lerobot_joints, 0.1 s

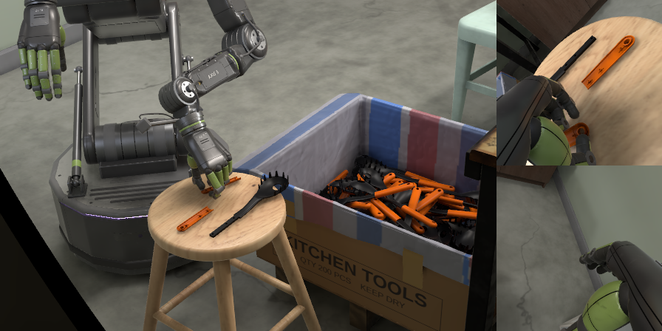R joints 107 26 -102 98 -112 73 -102, 545 -58 768, 0 -1 -100, 100 0 0, 96, tips 15 -12 123, 21 106 124, 4 106 125, -13 107 122, -28 104 102. L joints 22 20 -38 89 -6 -80 69, 510 198 450, 0 0 -100, -85 -53 0, 12, tips 18 -28 107, 18 -66 108, 6 -43 74, -10 -40 66, -22 -39 59. Torso joints 156. Camera 1905 240 1379, -85 3 -53, 8 99 -7
{"right_j1.pos": 106.7, "right_j2.pos": 25.8, "right_j3.pos": -102.2, "right_j4.pos": 98.4, "right_j5.pos": -112.0, "right_j6.pos": 73.1, "right_j7.pos": -102.2, "right_grip.pos": 100, "right_thumb_x.pos": 15.0, "right_thumb_y.pos": -12.0, "right_thumb_z.pos": 123.1, "right_index_x.pos": 21.1, "right_index_y.pos": 105.6, "right_index_z.pos": 124.2, "right_middle_x.pos": 3.9, "right_middle_y.pos": 106.3, "right_middle_z.pos": 125.3, "right_ring_x.pos": -12.5, "right_ring_y.pos": 106.7, "right_ring_z.pos": 121.6, "right_little_x.pos": -28.1, "right_little_y.pos": 104.4, "right_little_z.pos": 102.2, "left_j1.pos": 22.0, "left_j2.pos": 19.9, "left_j3.pos": -38.2, "left_j4.pos": 88.8, "left_j5.pos": -5.6, "left_j6.pos": -80.4, "left_j7.pos": 69.0, "left_grip.pos": 12, "left_thumb_x.pos": 17.9, "left_thumb_y.pos": -27.9, "left_thumb_z.pos": 106.6, "left_index_x.pos": 17.5, "left_index_y.pos": -66.1, "left_index_z.pos": 108.2, "left_middle_x.pos": 6.1, "left_middle_y.pos": -43.4, "left_middle_z.pos": 74.0, "left_ring_x.pos": -10.4, "left_ring_y.pos": -40.2, "left_ring_z.pos": 66.2, "left_little_x.pos": -21.7, "left_little_y.pos": -39.3, "left_little_z.pos": 59.4, "t1.pos": 155.8}

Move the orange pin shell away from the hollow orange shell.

{"right_j1.pos": 106.7, "right_j2.pos": 25.8, "right_j3.pos": -102.2, "right_j4.pos": 98.4, "right_j5.pos": -112.0, "right_j6.pos": 73.1, "right_j7.pos": -102.2, "right_grip.pos": 100, "right_thumb_x.pos": 14.9, "right_thumb_y.pos": -12.0, "right_thumb_z.pos": 123.1, "right_index_x.pos": 21.1, "right_index_y.pos": 105.6, "right_index_z.pos": 124.2, "right_middle_x.pos": 3.9, "right_middle_y.pos": 106.3, "right_middle_z.pos": 125.3, "right_ring_x.pos": -12.6, "right_ring_y.pos": 106.7, "right_ring_z.pos": 121.6, "right_little_x.pos": -28.2, "right_little_y.pos": 104.3, "right_little_z.pos": 102.2, "left_j1.pos": 21.9, "left_j2.pos": 19.8, "left_j3.pos": -38.3, "left_j4.pos": 88.6, "left_j5.pos": -5.7, "left_j6.pos": -80.2, "left_j7.pos": 69.1, "left_grip.pos": 12, "left_thumb_x.pos": 17.8, "left_thumb_y.pos": -28.7, "left_thumb_z.pos": 106.6, "left_index_x.pos": 17.5, "left_index_y.pos": -66.1, "left_index_z.pos": 108.1, "left_middle_x.pos": 5.7, "left_middle_y.pos": -43.6, "left_middle_z.pos": 73.4, "left_ring_x.pos": -10.4, "left_ring_y.pos": -40.2, "left_ring_z.pos": 66.2, "left_little_x.pos": -21.2, "left_little_y.pos": -38.5, "left_little_z.pos": 58.7, "t1.pos": 155.8}
